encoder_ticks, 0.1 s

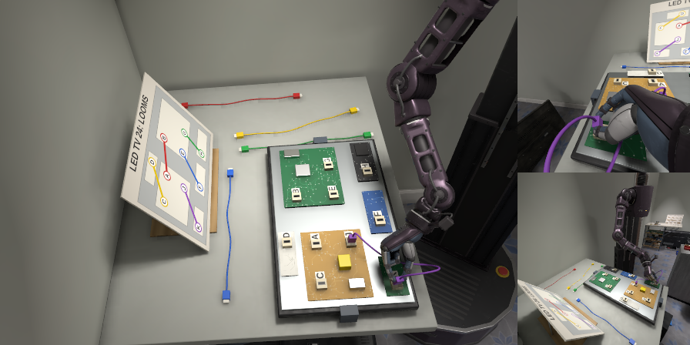R joints 19 23 -64 72 -34 -53 161, 500 -111 86, 61 41 -68, 52 -86 -5, 6, tips 11 25 104, 18 48 106, 5 38 53, -9 36 47, -19 36 42. Torso joints 926. Base. Camera 1019 -71 1040, -50 -38 -78, -55 83 -6
2263,2308,1325,2868,1661,1447,3883,6,11,25,104,18,48,106,5,38,53,-9,36,47,-19,36,42,926,0,0,2048

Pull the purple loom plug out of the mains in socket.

2279,2292,1345,2884,1779,1377,3715,0,14,41,99,16,31,98,5,38,53,-9,36,47,-18,35,43,926,0,0,2048
